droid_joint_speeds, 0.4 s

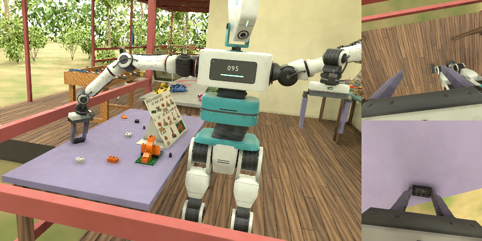R joints 77 95 -144 51 -50 38 -118, 67 -821 22, -12 -21 -97, 88 -48 0, 62. L joints -3 114 12 124 114 -83 36, 329 362 326, 0 0 -100, 0 -100 0, 128. Torso joints 399. Base. Camera 1535 95 618, -94 -21 -26, -24 97 7

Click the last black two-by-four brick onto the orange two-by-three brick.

[-0.24, 0.28, 0.79, 0.34, -0.82, 0.32, 0.76, 0.59, -0.01, 0.01, 0.01, -0.01, 0.00, 0.01, 0.00, 0.00, 0.000, 0.000, 0.000, 0.000]
